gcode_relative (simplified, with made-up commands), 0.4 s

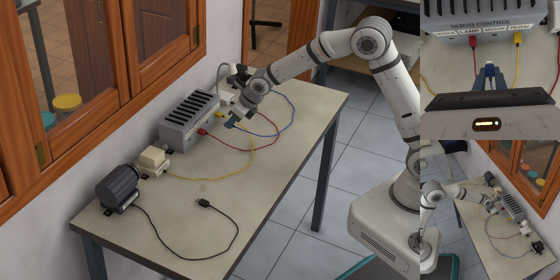R 629 286 843, 44 20 -88, 41 -91 0, 19. Camera -548 1255 1925, 64 -48 -60, -60 -80 -1

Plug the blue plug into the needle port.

G91 G1 X-8.3 Y80.6 Z-9.5 A-0.2 B0.3 C-0.8 S0.0
